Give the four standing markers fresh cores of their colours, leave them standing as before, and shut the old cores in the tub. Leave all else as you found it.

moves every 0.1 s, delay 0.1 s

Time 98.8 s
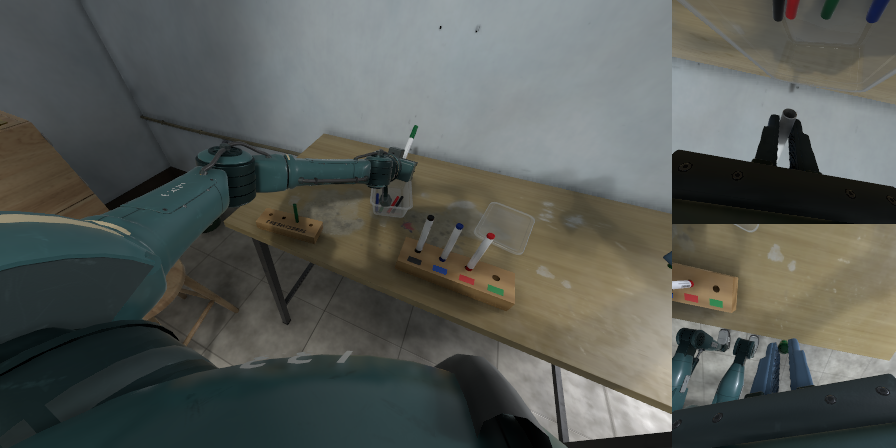C547 R621572298500600500600500498013e628523224 L551599405548539578415500553013e457561333

L501488502489491482500
L500496501479483465500
L500501500475479457500
L500501500474478456500
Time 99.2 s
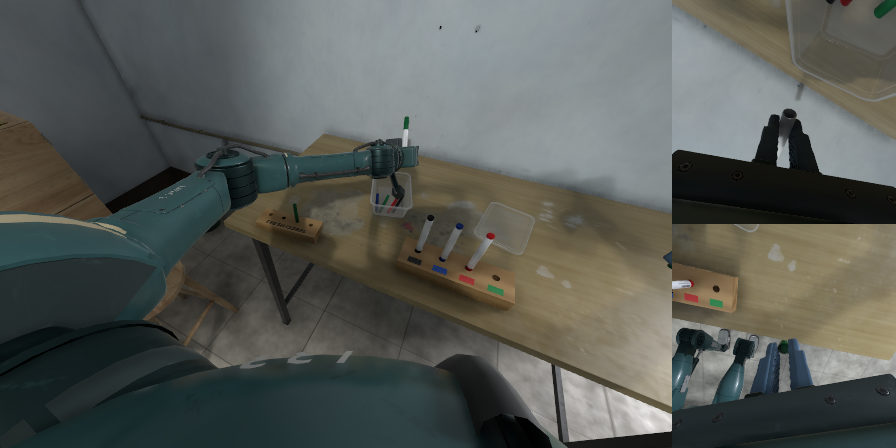C547 R621572298500600500600500498013e628523224 L551595406549539578417548528013e457565331

L501500500473479456500
L500500500473479456500e505522490
L499501500474478456500
L500501500474478456500
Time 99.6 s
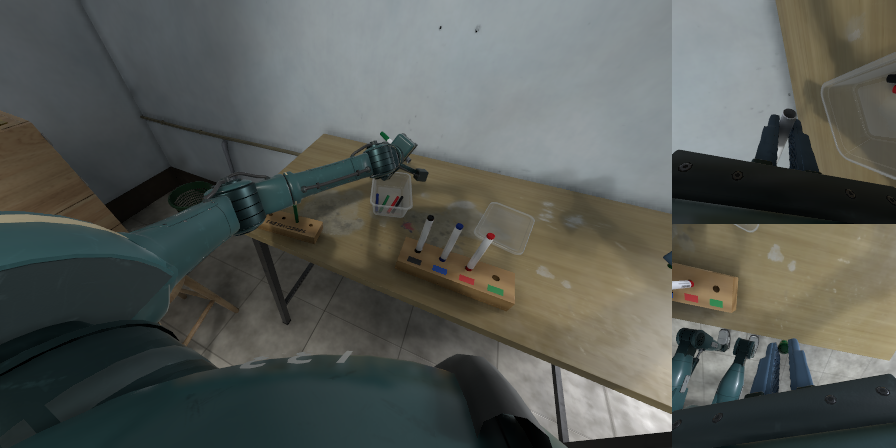C547 R621572298500600500600500498013e628523224 L551595406549539578455588484013e458573328

L500501500473478456500
L501498498474480458500
L506491486482486470500
L512482473490493484500
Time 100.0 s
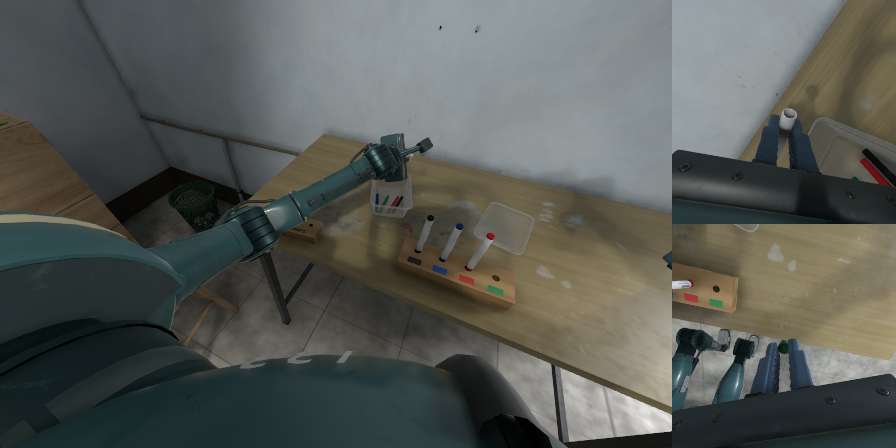C547 R621572298500600500600500498013e628523224 L552594404549539578525579444013e463585320

L518475462493496489500
L520473457492497488500
L522477454492497488500
L522480452492497487500
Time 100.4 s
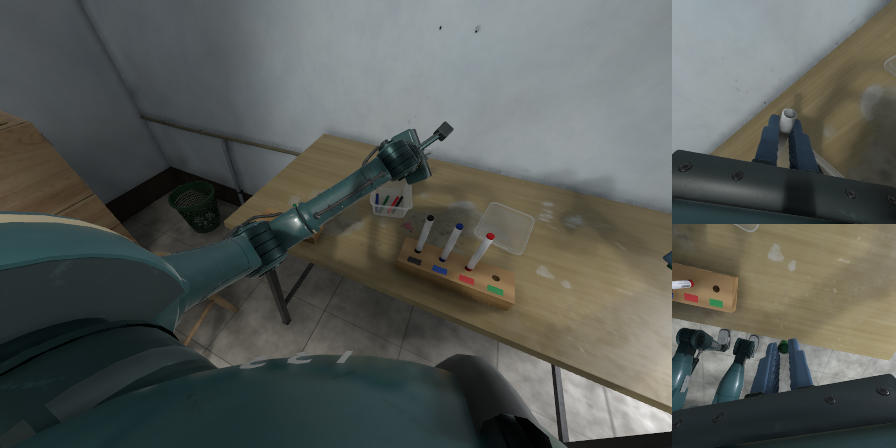C547 R621572298500600500600500498013e628523224 L560583386552539576541566438013e468589316

L523486451491496487500e519512483
L524490450491496487500
L525493449491496486500
L524493448490497486500
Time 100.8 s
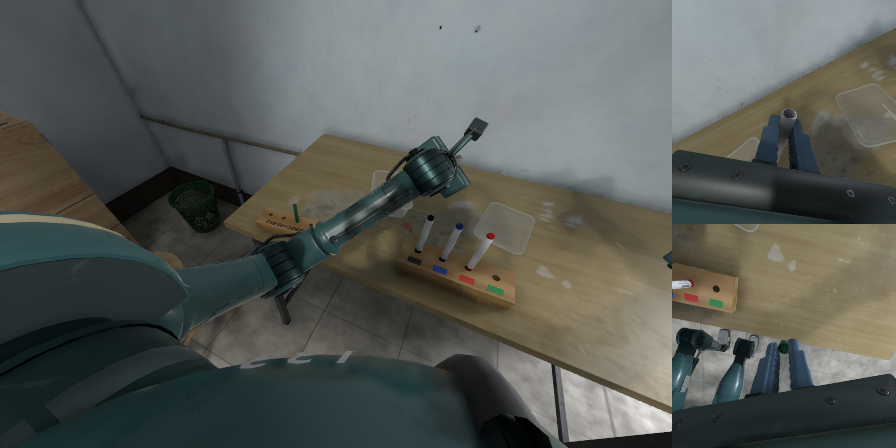C547 R621572298500600500600500498013e628523224 L570578365555539574557548433013e477595307

L523493449490497486500
L523493449491496486500
L523494449491496486500
L524493449491496486500e520503476
